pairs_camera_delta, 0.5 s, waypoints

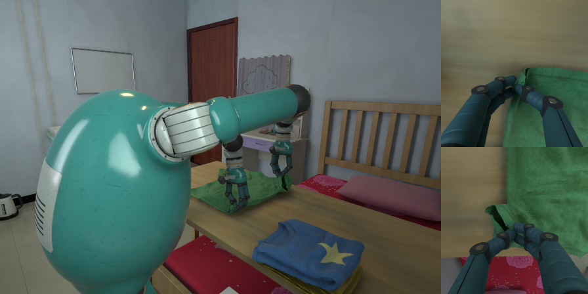R 258 114 1048, 0 97 23, -71 -17 69, 0, tips 0 -6 147, 12 5 147, -12 6 147. L 61 212 884, 8 98 16, -70 -5 71, 0, tips 0 8 145, 12 -5 147, -12 -5 147. Base. Camera 1273, 1 -97 -24

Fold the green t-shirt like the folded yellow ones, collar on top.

R: position x=-38 y=-17 z=+33 rotation rx=-0.1 ry=+0.0 rz=+0.0 thumb thumb_x=+0 thumb_y=+19 thumb_z=-10 index index_x=+0 index_y=-13 index_z=-6 middle middle_x=+0 middle_y=-13 middle_z=-6 | L: position x=-13 y=-9 z=+9 rotation rx=-5.8 ry=+1.3 rz=-5.4 grip=+1 thumb thumb_x=+0 thumb_y=-15 thumb_z=-7 index index_x=+0 index_y=+12 index_z=-6 middle middle_x=+0 middle_y=+11 middle_z=-6 | base forward=+0 left=+0 turn_left=+0.0
